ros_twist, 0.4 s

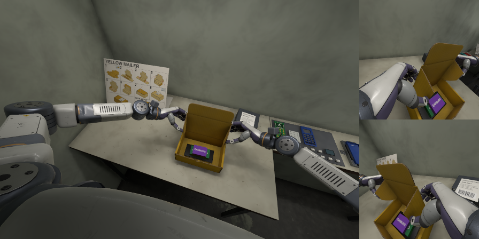R 510 -80 1018, -23 79 -57, 96 28 0, 56, tips 15 10 125, 21 82 125, 4 82 125, -12 82 122, -27 84 109. L 506 122 1017, -20 -79 -58, -97 25 0, 57, tips 15 -10 124, 21 -82 125, 4 -82 125, -13 -82 122, -27 -84 109. Head 18 52. Camera 121 23 1564, 58 19 -79, 31 -95 0

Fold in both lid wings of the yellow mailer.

right_twist: {linear: {x: 0.001, y: 0.055, z: -0.001}, angular: {x: 0.00, y: 0.00, z: 0.00}}
right_gripper: {position: 0.054}
right_thumb: {thumb_x: -0.002, thumb_y: 0.001, thumb_z: -0.003}
right_index: {index_x: 0.000, index_y: 0.000, index_z: 0.000}
right_middle: {middle_x: 0.000, middle_y: 0.000, middle_z: 0.000}
right_ring: {ring_x: 0.000, ring_y: 0.000, ring_z: 0.000}
right_little: {little_x: 0.000, little_y: 0.000, little_z: 0.000}
left_twist: {linear: {x: 0.002, y: -0.054, z: -0.001}, angular: {x: 0.00, y: 0.00, z: 0.00}}
left_gripper: {position: 0.053}
left_thumb: {thumb_x: -0.001, thumb_y: -0.003, thumb_z: 0.000}
left_index: {index_x: 0.000, index_y: 0.000, index_z: 0.000}
left_middle: {middle_x: 0.000, middle_y: 0.000, middle_z: 0.000}
left_ring: {ring_x: 0.000, ring_y: 0.000, ring_z: 0.000}
left_little: {little_x: 0.000, little_y: 0.000, little_z: 0.000}
head: {pan: 0.00, tilt: 0.00}
